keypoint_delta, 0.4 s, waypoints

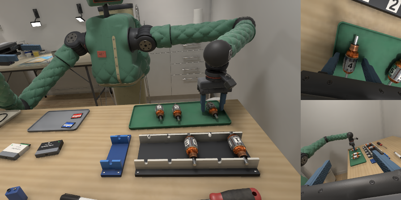R -449 89 603, 99 7 -9, -9 7 -99, 110. L 207 355 562, 0 100 1, -100 0 1, 59. Camera 1184, -5 47 88, 100 10 0

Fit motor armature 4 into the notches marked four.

R500500500 L499509500502500500502499500
